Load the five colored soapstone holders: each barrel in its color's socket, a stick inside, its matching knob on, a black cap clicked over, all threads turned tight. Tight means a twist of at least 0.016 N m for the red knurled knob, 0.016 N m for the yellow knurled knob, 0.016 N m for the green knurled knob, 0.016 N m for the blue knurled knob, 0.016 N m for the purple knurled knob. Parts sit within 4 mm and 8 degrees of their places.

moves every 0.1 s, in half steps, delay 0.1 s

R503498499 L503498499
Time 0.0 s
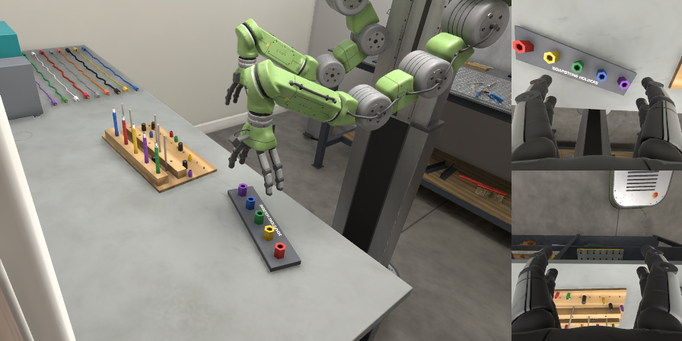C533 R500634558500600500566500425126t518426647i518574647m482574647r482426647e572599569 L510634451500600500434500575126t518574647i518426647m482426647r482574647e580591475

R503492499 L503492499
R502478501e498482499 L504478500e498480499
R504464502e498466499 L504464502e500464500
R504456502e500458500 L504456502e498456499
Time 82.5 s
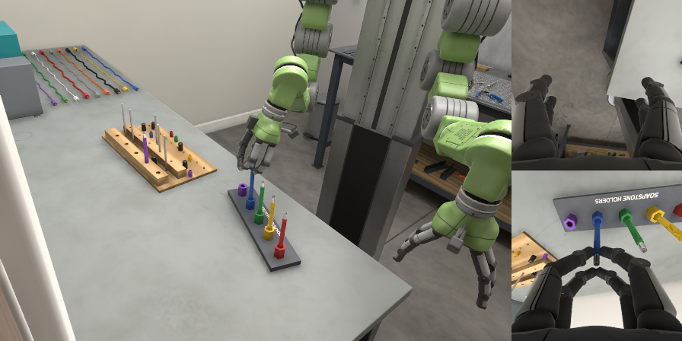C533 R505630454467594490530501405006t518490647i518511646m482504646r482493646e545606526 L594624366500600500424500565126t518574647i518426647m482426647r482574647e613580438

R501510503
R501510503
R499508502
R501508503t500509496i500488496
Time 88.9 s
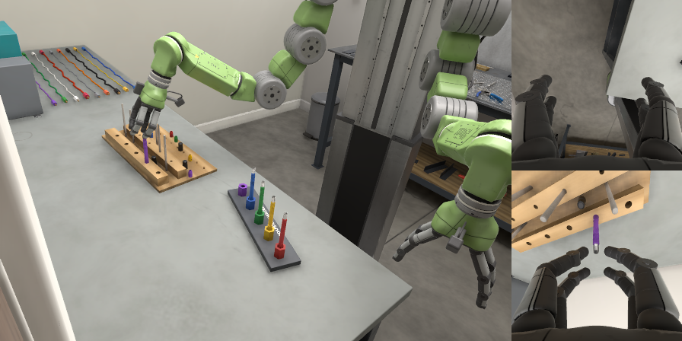C533 R424631495461591485536500407022t518481647i518519646m482519647r482481646e518602523 L594624366500600500424500565126t518574647i518426647m482426647r482574647e613580438

R502522501i500496500
R502512501t500506500i500496500m500495500r500505500
Rt500506500i500496500m500495500r500505500
Rt500506500i500496500m500495500r500505500
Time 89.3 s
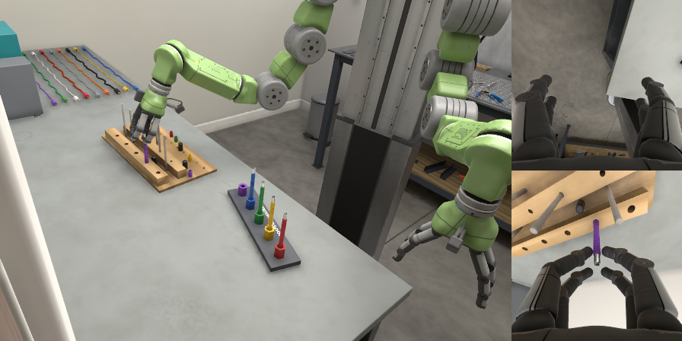C533 R424635495461591485536500407010t518488647i518515646m482513647r482486647e519603523 L594624366500600500424500565126t518574647i518426647m482426647r482574647e613580438

Rt500501500i500498500m500495500r500505500
Ri500500499m500495500r500505500
R502498501m500495500r500505500
Rt500503498i500498499m500499499r500501499
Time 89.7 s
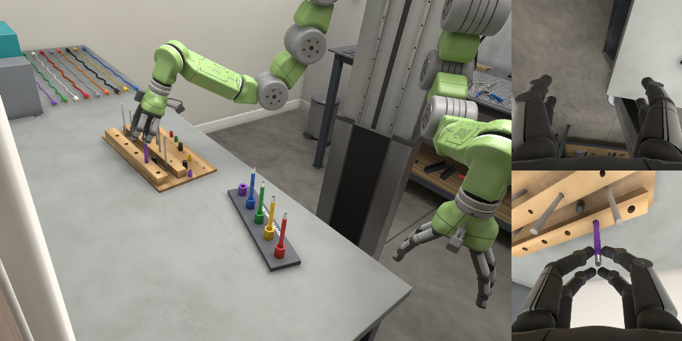C533 R424635495461591485536500407009t518489647i518515647m482508647r482492647e519603523 L594624366500600500424500565126t518574647i518426647m482426647r482574647e613580438

Rt500507497i500492498m500495497r500505497
R502496501t500510496i500487496m500490495r500510495
R502484501i500486495m500490495r500510495
R502468501
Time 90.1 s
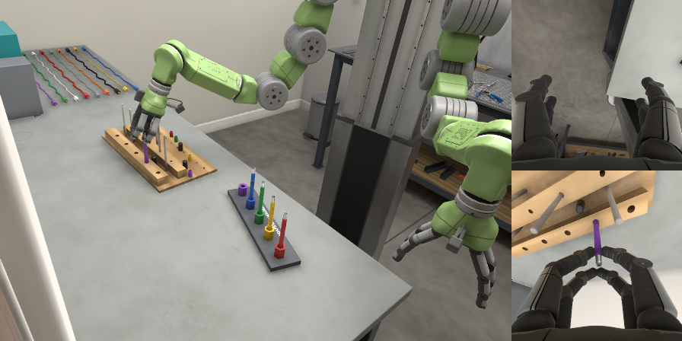C533 R424635495461591485536500407006t518492646i518514646m482506646r482494646e519603523 L594624366500600500424500565126t518574647i518426647m482426647r482574647e613580438

R502444501
R502424501
R502414501i500488495
R503410499
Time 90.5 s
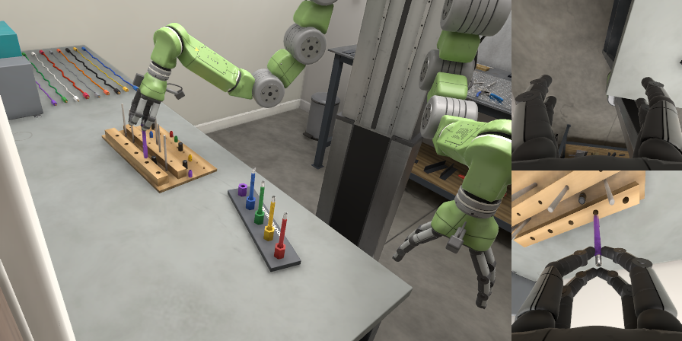C533 R424624495461591485536500407006t518491647i518513646m482506645r482494645e516601522 L594624366500600500424500565126t518574647i518426647m482426647r482574647e613580438

R505410493500498500500
R510416482
R522438461500496500500
R531462441500492500500
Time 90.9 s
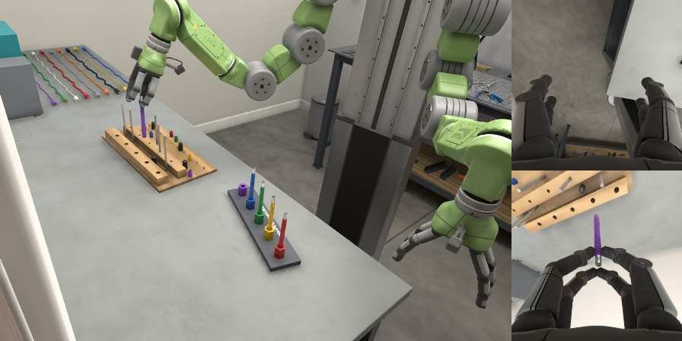C533 R425605493460590484537500407006t518491647i518513646m482506645r482494645e509595520 L594624366500600500424500565126t518574647i518426647m482426647r482574647e613580438

R539490425500490500500
R544512414500490500500
R553526412500490500500
R560532420500490500500
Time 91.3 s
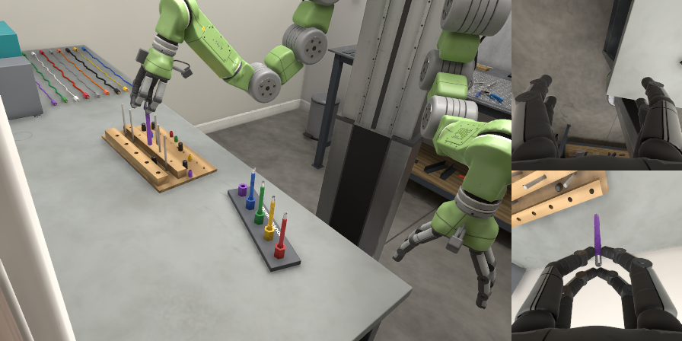C533 R433602477461590482543500410006t518491647i518513646m482506645r482494645e511594514 L594624366500600500424500565126t518574647i518426647m482426647r482574647e613580438

R574534434498490499500
R586532449498490499500
R595530471498490499500
R603528491498492499500
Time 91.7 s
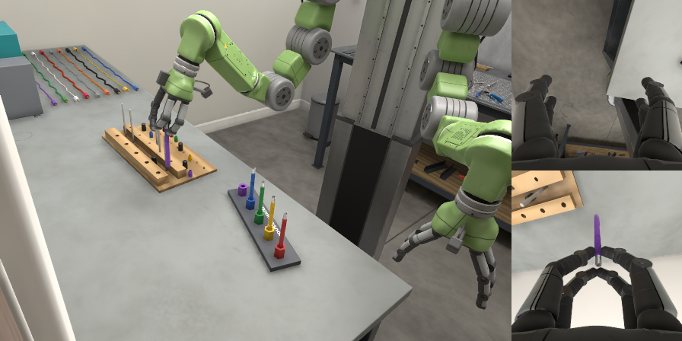C533 R448609461463590480549501413006t518491647i518513646m482506645r482494645e521599511 L594624366500600500424500565126t518574647i518426647m482426647r482574647e613580438

R605522506500494500500
R604518518500494500500
R601518526
R597518528499496497500
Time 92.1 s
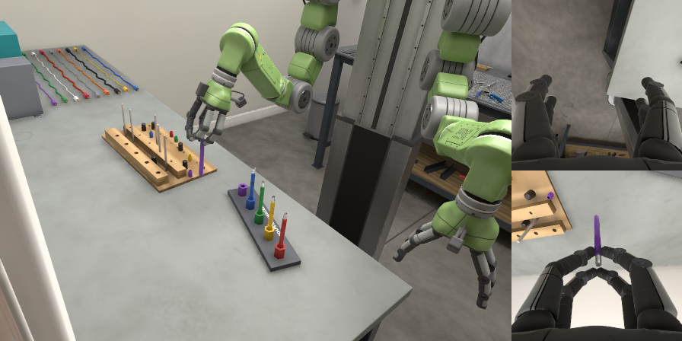C533 R474615462463590477554501416006t518491647i518513646m482506645r482494645e537604520 L594624366500600500424500565126t518574647i518426647m482426647r482574647e613580438

R591520526499494497500
R585520524501496498500
R570522521501498498500
R554522517
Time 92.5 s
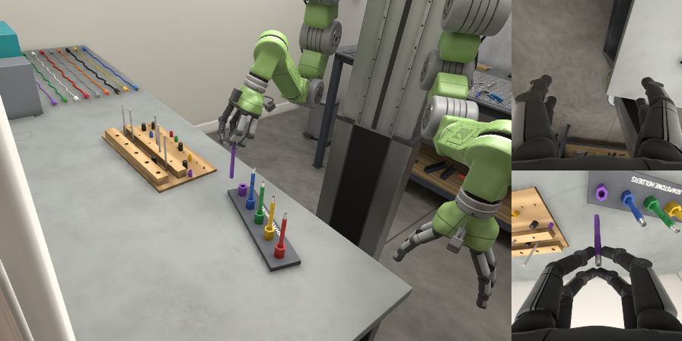C533 R494619467464590476556501417006t518491647i518513646m482506645r482494645e549606534 L594624366500600500424500565126t518574647i518426647m482426647r482574647e613580438

R532522510500498500500
R514518505500498500500
R505510503
hold
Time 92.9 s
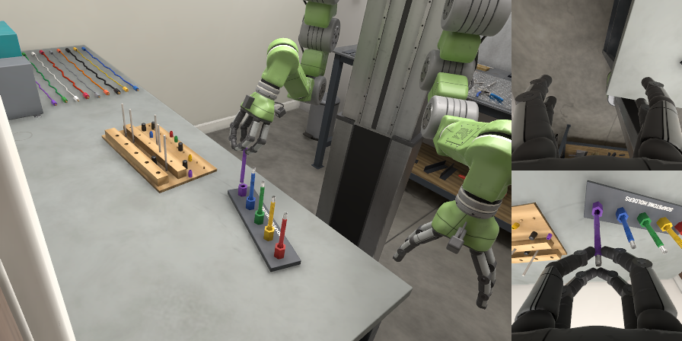C533 R499623468464590476557501418006t518491647i518513646m482506645r482494645e552606542 L594624366500600500424500565126t518574647i518426647m482426647r482574647e613580438

R501500503
hold
hold
hold
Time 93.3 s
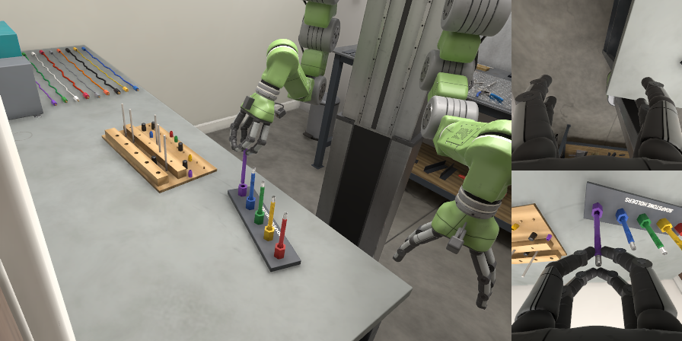C533 R500624468465590476557500418006t518491647i518513646m482506645r482494645e552606542 L594624366500600500424500565126t518574647i518426647m482426647r482574647e613580438

hold
hold
hold
R498500503
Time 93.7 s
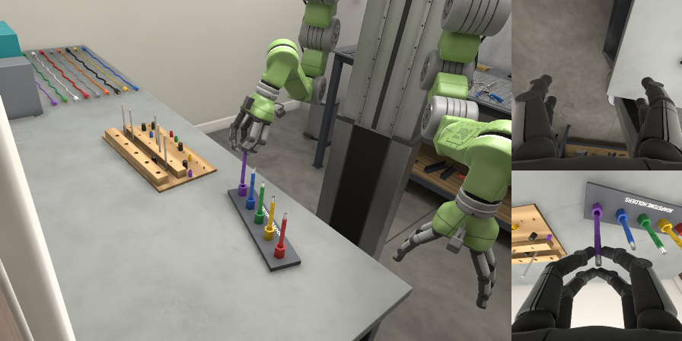C533 R500624468465590476557500418006t518491647i518513646m482506645r482494645e552606542 L594624366500600500424500565126t518574647i518426647m482426647r482574647e613580438

hold
hold
hold
R502500501
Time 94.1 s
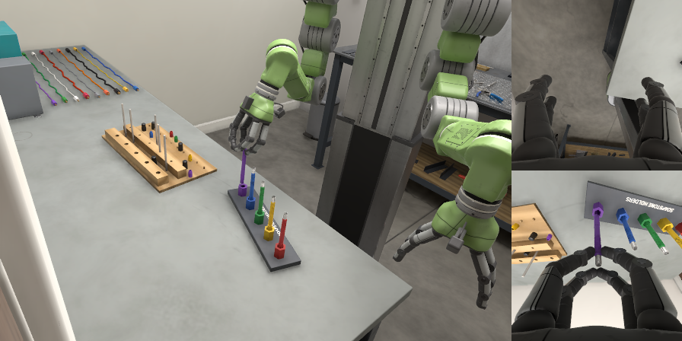C533 R499624468465590476557500418006t518491647i518513646m482506645r482494645e552606542 L594624366500600500424500565126t518574647i518426647m482426647r482574647e613580438

R502504501
R503508502
R503510502
R503510502
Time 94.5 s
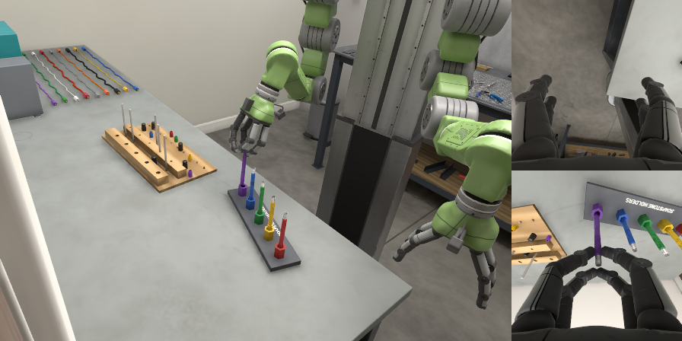C533 R500625468465591476557500418006t518491647i518513646m482506645r482494645e553606543 L594624366500600500424500565126t518574647i518426647m482426647r482574647e613580438

R502510501
R502510501
R502510501
R501510503
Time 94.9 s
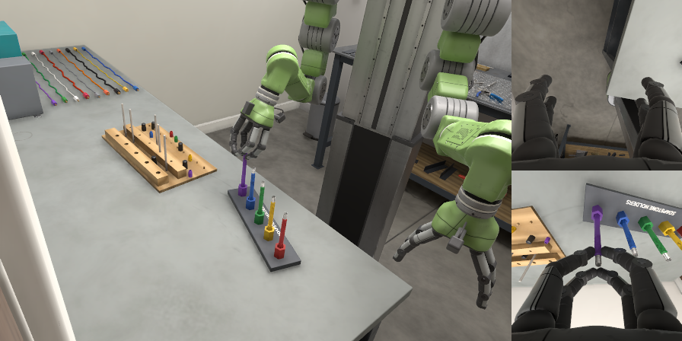C533 R500628468465591476557500418006t518491647i518513646m482506645r482494645e553606544 L594624366500600500424500565126t518574647i518426647m482426647r482574647e613580438

R501508503
R501510503
R501510503
R499510504
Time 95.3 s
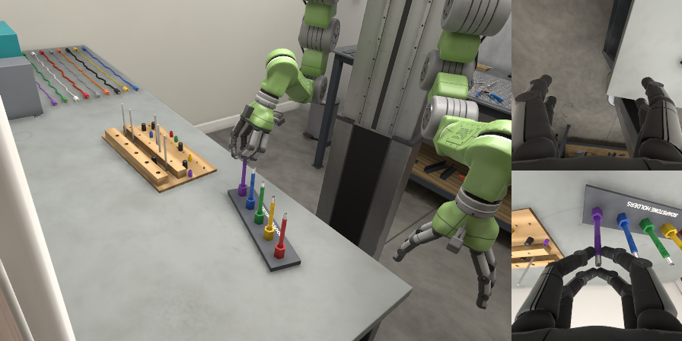C533 R500630468465590476557500418006t518491647i518513646m482506645r482494645e554606545 L594624366500600500424500565126t518574647i518426647m482426647r482574647e613580438

R498510503
R499510502
R501510503
R501510503
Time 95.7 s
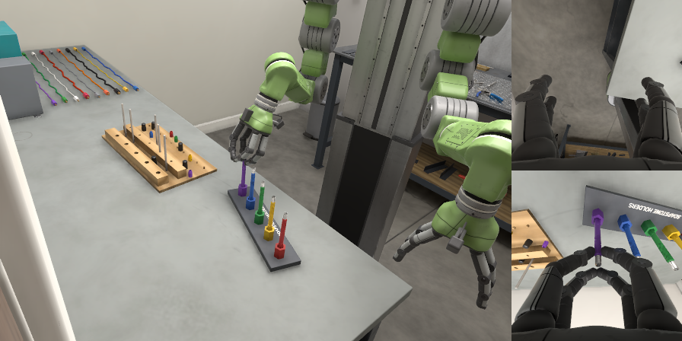C533 R499632468465591476557500418006t518491647i518513646m482506645r482494645e554606546 L594624366500600500424500565126t518574647i518426647m482426647r482574647e613580438

R501508503
R499504502
R501502503
hold
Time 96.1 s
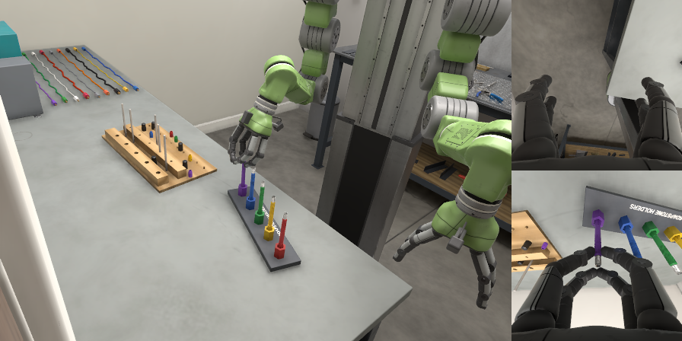C533 R499634468465590476557500418006t518491647i518513646m482506645r482494645e555606547 L594624366500600500424500565126t518574647i518426647m482426647r482574647e613580438

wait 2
R499500502t500504499i500494498m500495498r500505498
R499498502t501500500i500499500m500499500r500501500
Rt500499500i500501500m500501500r500499500
Rt500499500i500502500m500502500r500498500
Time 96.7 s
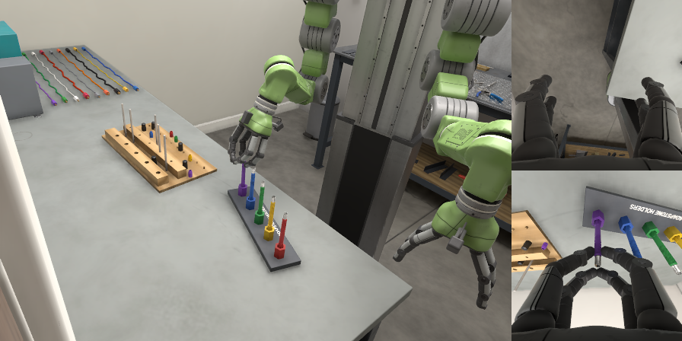C533 R499634468465591476557500418007t519490647i518514647m482506646r482493646e555606546 L594624366500600500424500565126t518574647i518426647m482426647r482574647e613580438

Rt500498500i500502500m500502500r500498500
Rt500497500i500503500m500503500r500497500
Rt500492499i500508500m500510500r500491500
Ri500506500r500491500
Ri500503500m500508501r500492501
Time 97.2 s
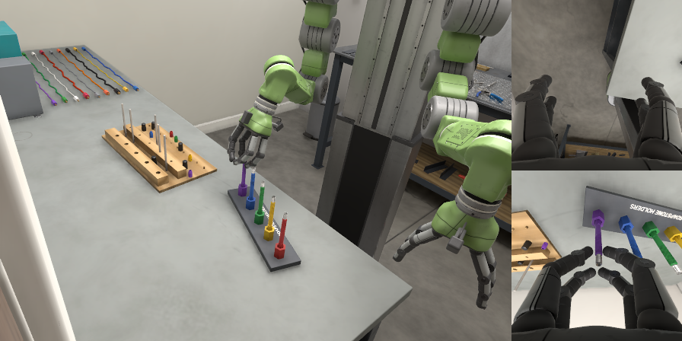C533 R499634468465591476557500418015t519486647i518518647m482510646r482489646e555606547 L594624366500600500424500565126t518574647i518426647m482426647r482574647e613580438

R502498501t500499500i500497500m500503501r500497501
R502486501
R501472503
R501458503
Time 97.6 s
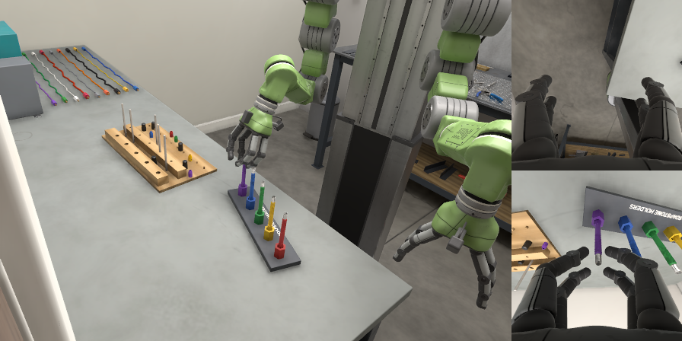C533 R499633468465590476557500418021t519482646i518519647m482518647r482482647e554606546 L594624366500600500424500565126t518574647i518426647m482426647r482574647e613580438

R496454502501500498500
R483462500506502492500
R464474500510502485500
R443488498514504480500
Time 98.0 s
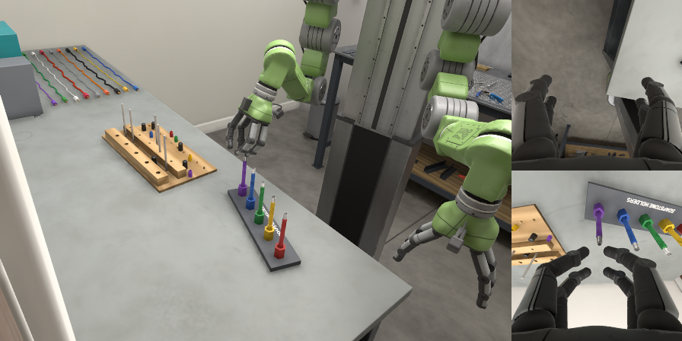C533 R498624468467592478557500418020t519482646i518518646m482518647r482483647e552606540 L594624366500600500424500565126t518574647i518426647m482426647r482574647e613580438

R427498496518506474500
R417502497520506470500
R415502500518506471500
R411502514514508476500
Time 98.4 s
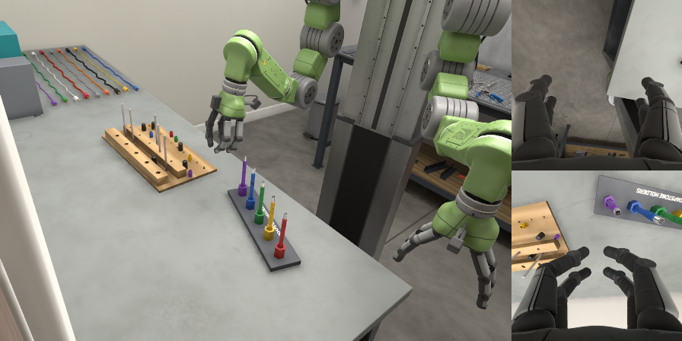C533 R483623468485598491554500416020t519482646i518518646m482518647r482483647e538600522 L594624366500600500424500565126t518574647i518426647m482426647r482574647e613580438

R403500528511508484500
R406498545501510498500
R412498558494512513500
R424498565489512524500
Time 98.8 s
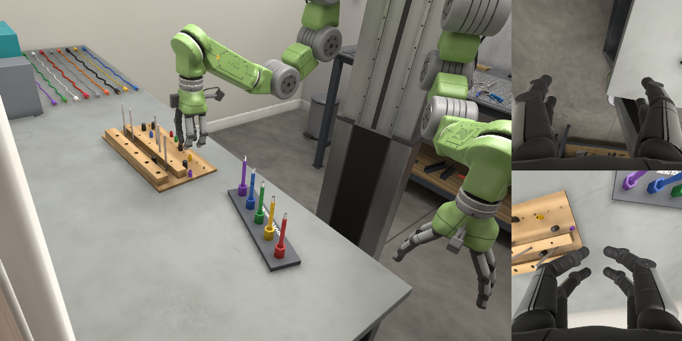C533 R463623473497600498548499412020t519482646i518518646m482518647r482483647e523591515 L594624366500600500424500565126t518574647i518426647m482426647r482574647e613580438

R436496565486510531500
R446496565486510534500
R452498559487510533500
R462504549489508526500
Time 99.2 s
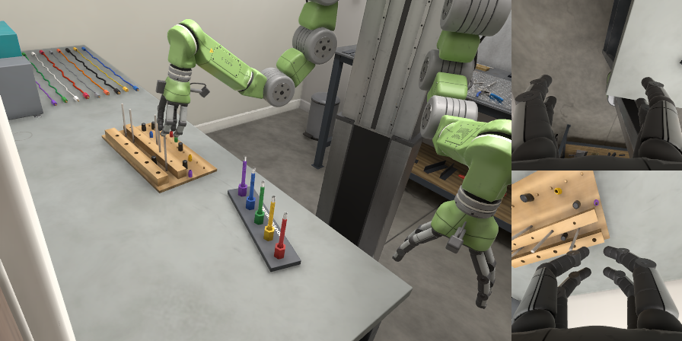C533 R447623487477597489541500409020t519482646i518518646m482518647r482483647e523600520 L594624366500600500424500565126t518574647i518426647m482426647r482574647e613580438

R471512536493506522500
R483518522495504514500
R494518508
R501512503
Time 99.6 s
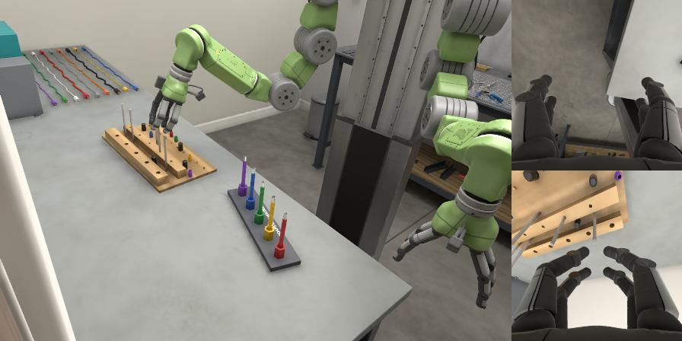C533 R440624494462591485536500407020t519482646i518518646m482518647r482483647e528604525 L594624366500600500424500565126t518574647i518426647m482426647r482574647e613580438

Re518474505
Re517474504
hold
Re515474503
Re515474503
Re515474503
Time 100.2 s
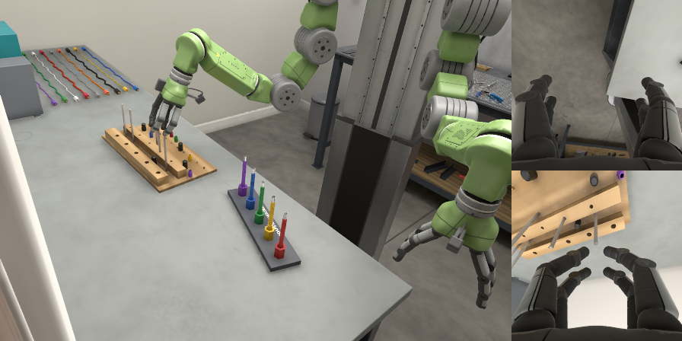C533 R439626495461591485536500407020t519482646i518518646m482518647r482483647e529604525 L594624366500600500424500565126t518574647i518426647m482426647r482574647e613580438

Re515474503
Re515474503
Re515474503
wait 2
R501508503
R501518503
R501524503
R502528501t500502500i500497500m500497500r500503500
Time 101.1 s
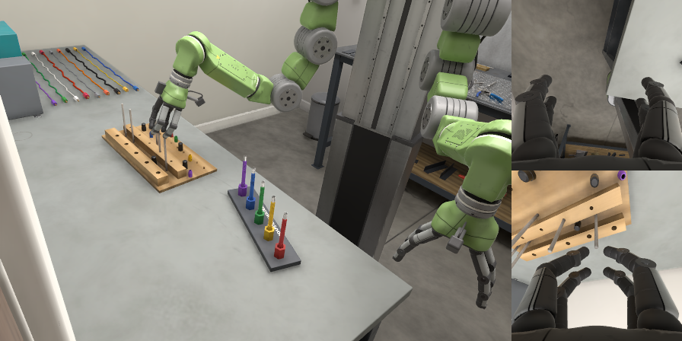C533 R439629495461591485536500407020t519482646i518518646m482518647r482483647e530605525 L594624366500600500424500565126t518574647i518426647m482426647r482574647e613580438

R502524501t500504500i500495500m500495500r500505500
R502516501499498502500t500504500m500495500r500505500
R502508501t500504500i500495500m500495500r500505500
Rt500504500i500495500m500494500r500505500
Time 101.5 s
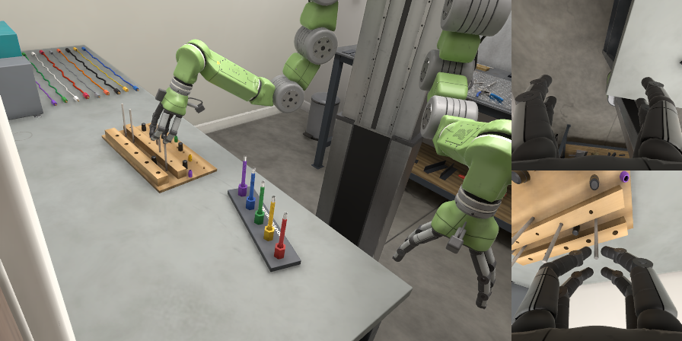C533 R439634495461591484537500407012t519486646i518514647m482513647r482487647e532606526 L594624366500600500424500565126t518574647i518426647m482426647r482574647e613580438

Rt500504500i500495500m500494500r500505500
Rt500504500i500495500m500494500r500505500
Rt500504500i500495500m500495500r500505500
Rt500502499i500495498m500496498r500504498
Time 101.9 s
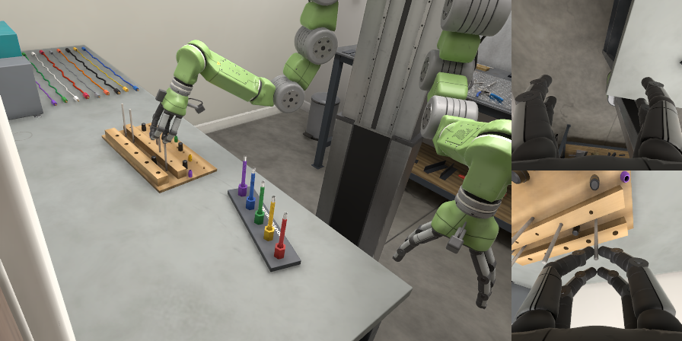C533 R439634495461591484537500407004t519489647i518510647m482508647r482492647e532606526 L594624366500600500424500565126t518574647i518426647m482426647r482574647e613580438

Rt500506497i500490495m500491495r500509495
Rt500509495i500485492m500486492r500514492
R501498503t500510495
R499486502t500511495m500486493r500514493
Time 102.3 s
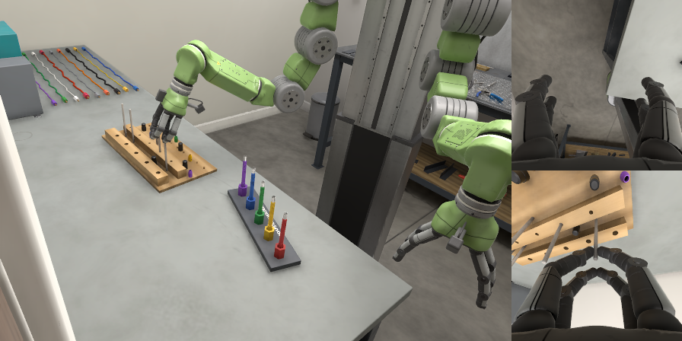C533 R439634495461591484537500407002t519490646i518508646m482505646r482494646e532606526 L594624366500600500424500565126t518574647i518426647m482426647r482574647e613580438

R500472500
R500458500t500510496
R503452499
R509456494
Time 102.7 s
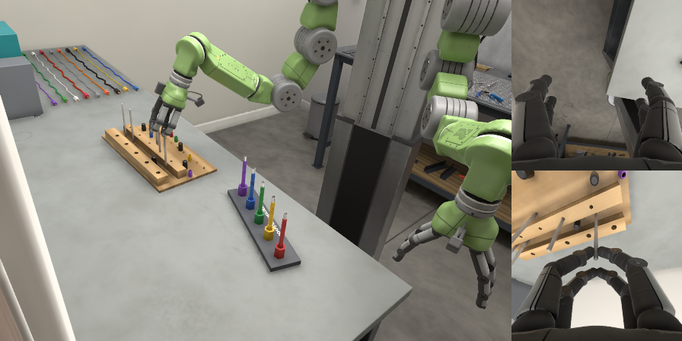C533 R439627495460590484537500407001t519491646i518508646m482505646r482494646e530605525 L594624366500600500424500565126t518574647i518426647m482426647r482574647e613580438

R519464484
R534468468
R550470452
R560470441
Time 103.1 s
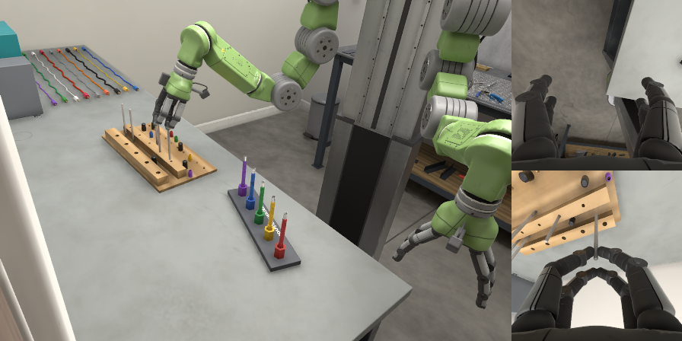C533 R444620489460590484537500407001t519491646i518508646m482505646r482494646e529604524 L594624366500600500424500565126t518574647i518426647m482426647r482574647e613580438

R567472437
R572474430500500500500
R574474427
R574474427
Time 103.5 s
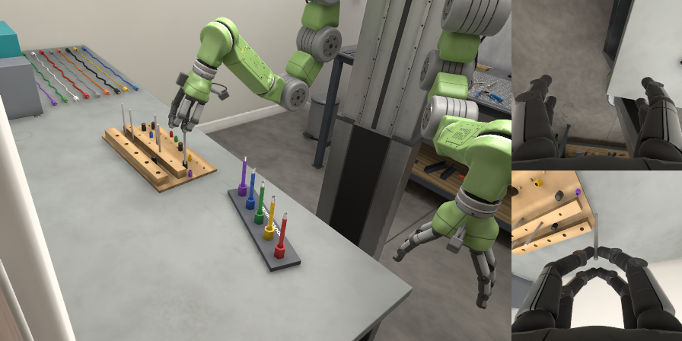C533 R457614476460590485536500407001t519491646i518508646m482505646r482494646e533603522 L594624366500600500424500565126t518574647i518426647m482426647r482574647e613580438

R575474426
R575474426
R575474426
R575474426
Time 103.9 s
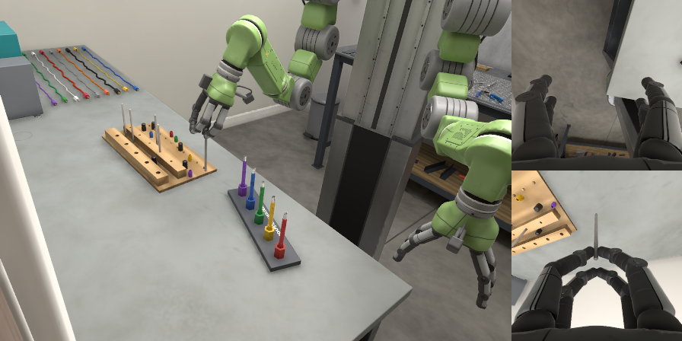C533 R475608458460590485536501407001t519491646i518508646m482505646r482494646e536600517 L594624366500600500424500565126t518574647i518426647m482426647r482574647e613580438

R574474427
R574474427
R577474427
R577474427
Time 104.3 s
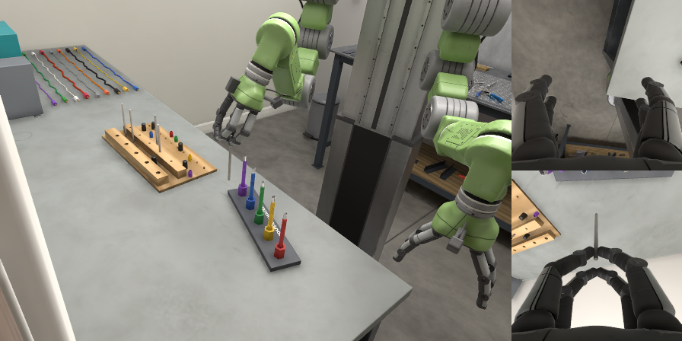C533 R492602441460590485536501407001t519491646i518508646m482505646r482494646e537595508 L594624366500600500424500565126t518574647i518426647m482426647r482574647e613580438

R574474427
R573474429
R572474430498498499500
R568478435
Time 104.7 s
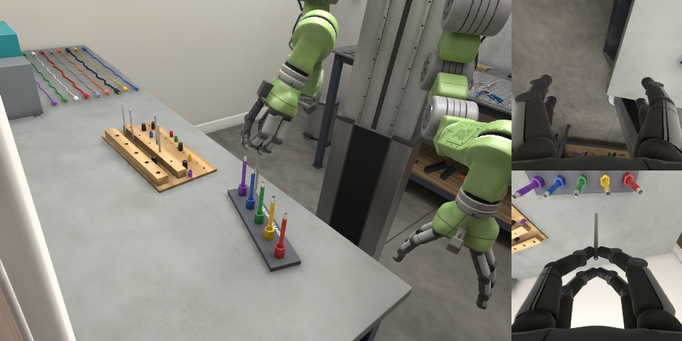C533 R508597424460590485536501407001t519491646i518508646m482505646r482494646e541587497 L594624366500600500424500565126t518574647i518426647m482426647r482574647e613580438

R562482441
R551490450
R539498464
R522508481
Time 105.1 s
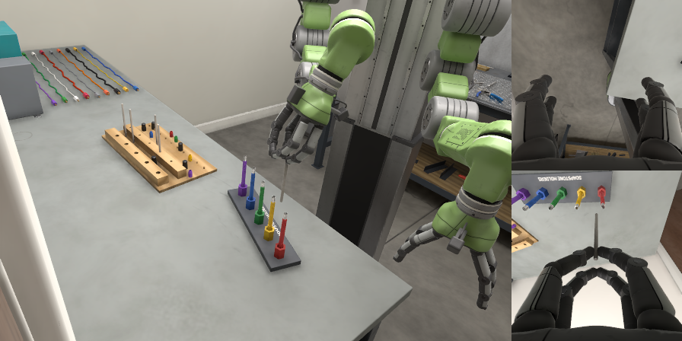C533 R521594411460590485537501407001t519491646i518508646m482505646r482494646e546581486 L594624366500600500424500565126t518574647i518426647m482426647r482574647e613580438

R509512494
hold
hold
hold
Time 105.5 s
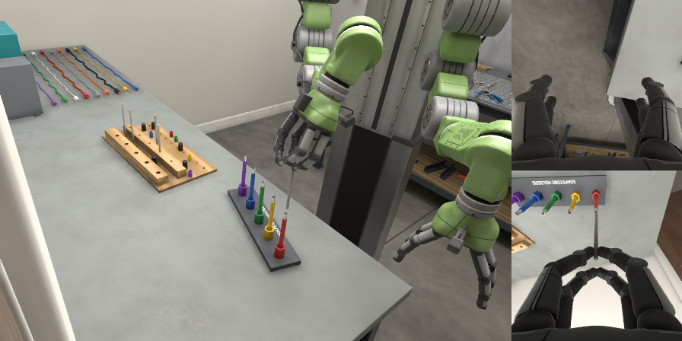C533 R523596409460591485537500407001t519491646i518508646m482505646r482494646e547582484 L594624366500600500424500565126t518574647i518426647m482426647r482574647e613580438

R501500503
hold
hold
hold
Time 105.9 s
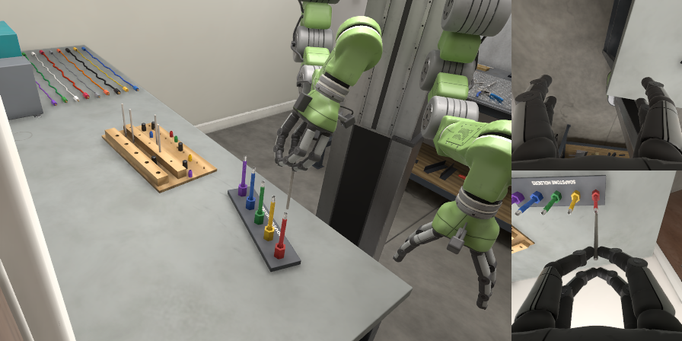C533 R523597409460591484537500407001t519491646i518508646m482505646r482494646e547582484 L594624366500600500424500565126t518574647i518426647m482426647r482574647e613580438

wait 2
R499498504
hold
R498502503
R497508505
R498512506
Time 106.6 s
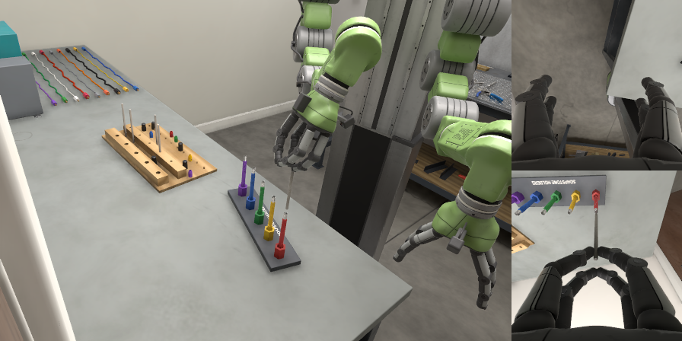C533 R523597409461591484537500407001t519491646i518508646m482505646r482494646e547582484 L594624366500600500424500565126t518574647i518426647m482426647r482574647e613580438

R499512504e501506503
R501508503e501500503
R499508504e501500503
R499508504e499500504
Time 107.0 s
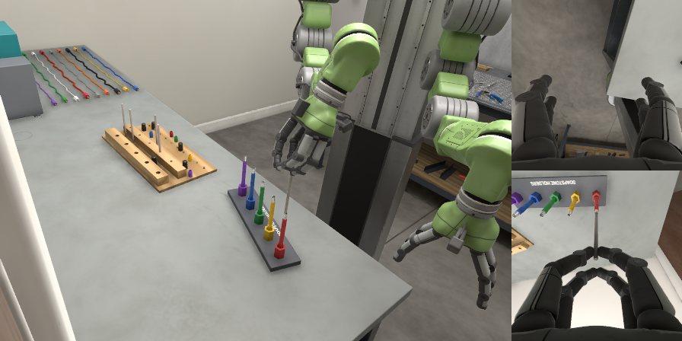C533 R523600409461591484537500407001t519491646i518508646m482505646r482494646e547583485 L594624366500600500424500565126t518574647i518426647m482426647r482574647e613580438

R501508503
hold
hold
hold
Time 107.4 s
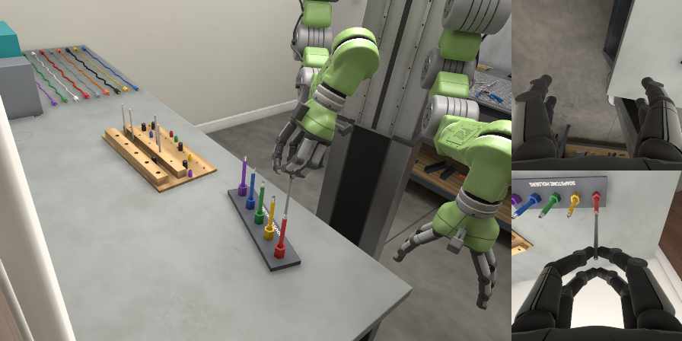C533 R523601409461591484537500407001t519491646i518508646m482505646r482494646e547584486 L594624366500600500424500565126t518574647i518426647m482426647r482574647e613580439

hold
hold
R499498504
hold
R499498504
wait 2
R499510504
R499522504
